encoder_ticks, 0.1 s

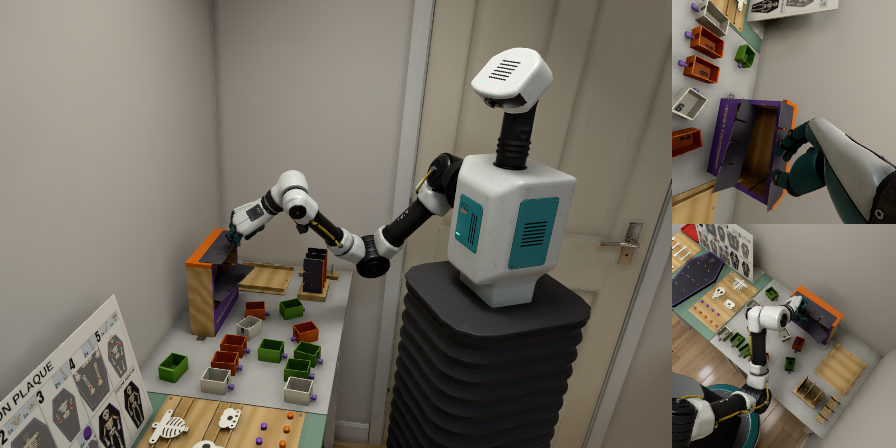R joints 22 24 115 4 -92 -36, 502 -414 259, 15 -65 -75, 93 36 -12, 18, tips 15 30 125, 24 62 126, 7 63 125, -10 40 66, -21 39 59. Torso joints 395. Base. Camera 666 820 831, -31 -87 -39, -95 31 5
2302,2317,3358,2092,999,1643,18,15,30,125,24,62,126,7,63,125,-10,40,66,-21,39,59,395,0,0,2048

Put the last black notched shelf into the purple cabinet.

2276,2291,3375,2066,1014,1431,13,15,31,125,24,62,125,6,63,125,-10,40,67,-21,39,60,395,0,0,2048
